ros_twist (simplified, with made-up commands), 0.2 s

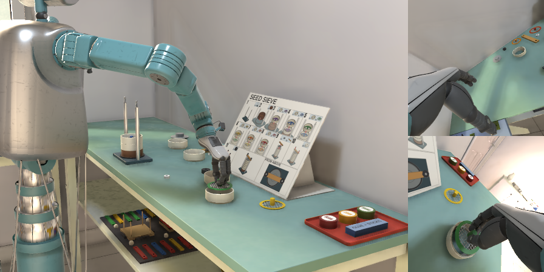R 346 -546 824, 0 0 -100, -27 -96 0, 7, tips 15 36 124, 24 58 125, 6 57 126. L 410 400 1099, 0 0 -100, -100 0 0, 96, tips 15 12 123, 24 -106 124, 7 -106 125. Base. Camera -676 -1533 1273, 68 70 -21, 72 -69 0

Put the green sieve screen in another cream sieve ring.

right_twist: {linear: {x: 0.000, y: 0.000, z: 0.000}, angular: {x: 0.00, y: 0.00, z: 0.00}}
right_gripper: {position: 0.000}
right_thumb: {thumb_x: 0.000, thumb_y: 0.000, thumb_z: 0.000}
right_index: {index_x: 0.000, index_y: 0.000, index_z: 0.000}
right_middle: {middle_x: 0.000, middle_y: 0.000, middle_z: 0.000}
left_twist: {linear: {x: 0.000, y: 0.000, z: 0.000}, angular: {x: 0.00, y: 0.00, z: 0.00}}
left_gripper: {position: 0.096}
left_thumb: {thumb_x: 0.000, thumb_y: 0.000, thumb_z: 0.000}
left_index: {index_x: 0.000, index_y: 0.000, index_z: 0.000}
left_middle: {middle_x: 0.000, middle_y: 0.000, middle_z: 0.000}
cmd_vel: {linear: {x: 0.000, y: 0.000}, angular: {z: 0.00}}
